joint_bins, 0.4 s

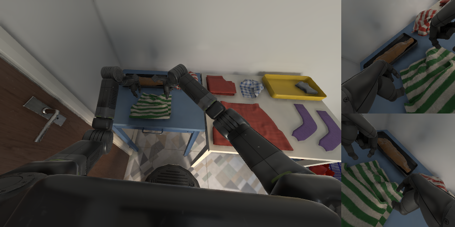R joints 57 -2 -52 62 34 -72 30, 565 80 833, -20 9 -98, 93 34 -16, 16, tips 15 25 124, 15 69 125, 7 43 74, -10 40 66, -21 39 60. L joints 35 16 -4 83 27 -86 -1, 566 260 831, -14 -12 -98, -98 13 13, 17, tips 15 -24 124, 15 -69 125, 6 -44 74, -10 -40 66, -21 -39 60. Torso joints 296. Base. Head 5 55. Camera 83 8 1373, 54 5 -84, 9 -100 0

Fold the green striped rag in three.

169 97 114 30 165 149 106 46 128 128 128 128 128 128 128 128 128 128 128 128 128 128 128 164 120 117 71 125 132 119 45 128 128 128 128 128 128 128 128 128 128 128 128 128 128 128 127 128 128 128 128 128
